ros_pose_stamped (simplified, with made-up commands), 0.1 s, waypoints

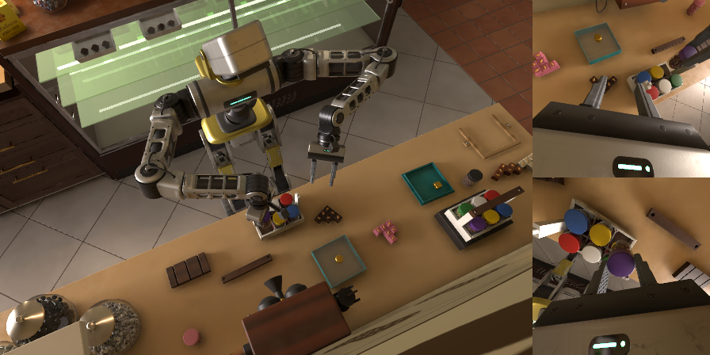R 461 -79 148, 0 0 -100, 70 -71 0, 44. L 446 138 187, 58 -40 -71, -57 -82 0, 50. Base. Camera 852 -161 1165, -45 13 -89, 39 92 -7
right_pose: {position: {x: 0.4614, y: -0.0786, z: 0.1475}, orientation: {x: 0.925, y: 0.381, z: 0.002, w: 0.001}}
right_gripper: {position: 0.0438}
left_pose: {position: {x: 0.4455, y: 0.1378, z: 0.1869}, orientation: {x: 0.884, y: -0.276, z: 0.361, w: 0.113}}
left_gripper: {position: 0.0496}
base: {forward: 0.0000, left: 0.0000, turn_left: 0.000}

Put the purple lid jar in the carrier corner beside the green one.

right_pose: {position: {x: 0.4602, y: -0.0773, z: 0.1104}, orientation: {x: 0.925, y: 0.381, z: 0.002, w: 0.002}}
right_gripper: {position: 0.0339}
left_pose: {position: {x: 0.4455, y: 0.1379, z: 0.1868}, orientation: {x: 0.884, y: -0.276, z: 0.361, w: 0.113}}
base: {forward: 0.0005, left: 0.0000, turn_left: 0.000}
